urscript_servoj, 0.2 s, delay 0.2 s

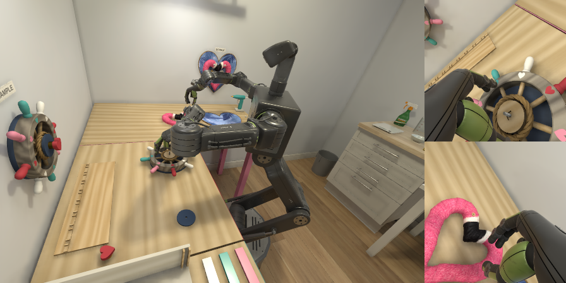R joints 89 67 -82 120 57 -91 81, 472 -321 148, -1 0 -100, 87 -50 -1, 28, tips 15 26 124, 23 69 125, 7 69 125, -10 41 66, -21 39 60. L joints 90 36 -99 123 51 -100 115, 447 142 76, 2 2 -100, -87 -49 -2, 96, tips 15 9 124, 24 -101 126, 6 -102 126, -10 -41 64, -22 -40 57. Torso joints 373. Base. Camera 198 861 609, 6 -85 -52, -98 -16 15
servoj([1.5566, 1.1649, -1.4356, 2.0961, 0.9892, -1.5923, 1.4137]) # right
rq_move(180) # right
set_thumb([0.015, 0.026, 0.124]) # right
set_index([0.023, 0.069, 0.125]) # right
set_middle([0.007, 0.069, 0.125]) # right
set_ring([-0.010, 0.041, 0.066]) # right
set_little([-0.021, 0.039, 0.060]) # right
servoj([1.5785, 0.6321, -1.7286, 2.1437, 0.8923, -1.7428, 2.0091]) # left
rq_move(1) # left
set_thumb([0.015, 0.009, 0.124]) # left
set_index([0.024, -0.101, 0.126]) # left
set_middle([0.006, -0.102, 0.126]) # left
set_ring([-0.010, -0.041, 0.064]) # left
set_little([-0.022, -0.040, 0.057]) # left
set_torso([0.373])
set_base([0.000, 0.000, 0.0000])

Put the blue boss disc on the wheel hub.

servoj([1.5523, 1.1660, -1.4387, 2.0973, 0.9833, -1.5874, 1.4172]) # right
set_thumb([0.014, 0.025, 0.125]) # right
set_middle([0.007, 0.069, 0.124]) # right
set_little([-0.022, 0.039, 0.059]) # right
servoj([1.6325, 1.1008, -1.7208, 2.3051, 0.8655, -1.3894, 1.4783]) # left
rq_move(0) # left
set_index([0.024, -0.102, 0.125]) # left
set_ring([-0.010, -0.041, 0.065]) # left
set_little([-0.022, -0.040, 0.059]) # left
set_torso([0.376])
set_base([0.000, 0.000, -0.0001])
